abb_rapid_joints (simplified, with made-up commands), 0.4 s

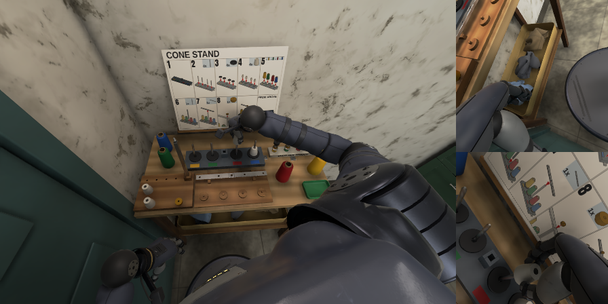R joints 19 55 -27 120 26 -82 45, 497 -332 137, -1 -14 -99, 99 -14 1, 24, tips 15 26 124, 24 66 125, 6 65 125, -10 43 56, -22 42 51. L joints -15 14 -25 123 20 -88 -38, 267 97 -22, -13 25 -96, -34 90 28, 96, tips 15 12 123, 21 -106 124, 4 -106 125, -13 -107 122, -28 -104 102. Torso joints 736. Base. Head -33 52. Camera 113 -41 661, 52 -33 -79, -54 -84 0
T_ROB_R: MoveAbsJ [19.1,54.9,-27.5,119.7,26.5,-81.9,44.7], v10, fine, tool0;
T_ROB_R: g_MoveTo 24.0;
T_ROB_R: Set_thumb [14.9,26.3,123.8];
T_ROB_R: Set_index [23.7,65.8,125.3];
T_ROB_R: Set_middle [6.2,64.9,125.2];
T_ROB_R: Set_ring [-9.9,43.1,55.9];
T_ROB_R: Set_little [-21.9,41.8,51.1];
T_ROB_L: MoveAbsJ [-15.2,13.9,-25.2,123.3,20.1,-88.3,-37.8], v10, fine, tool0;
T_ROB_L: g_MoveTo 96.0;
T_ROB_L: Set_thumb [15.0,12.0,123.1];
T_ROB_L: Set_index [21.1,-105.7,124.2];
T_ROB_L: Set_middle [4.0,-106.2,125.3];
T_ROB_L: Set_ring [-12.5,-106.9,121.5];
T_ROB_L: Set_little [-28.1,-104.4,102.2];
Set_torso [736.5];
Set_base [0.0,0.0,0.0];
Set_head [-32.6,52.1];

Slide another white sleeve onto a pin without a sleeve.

T_ROB_R: MoveAbsJ [18.6,54.7,-27.6,119.4,25.9,-81.3,44.9], v20, fine, tool0;
T_ROB_R: g_MoveTo 8.5;
T_ROB_R: Set_thumb [15.2,33.7,122.1];
T_ROB_R: Set_index [23.1,61.6,124.2];
T_ROB_R: Set_middle [6.2,61.6,124.2];
T_ROB_R: Set_ring [-10.0,43.3,55.6];
T_ROB_R: Set_little [-21.5,41.9,51.2];
Set_head [-32.4,52.1];
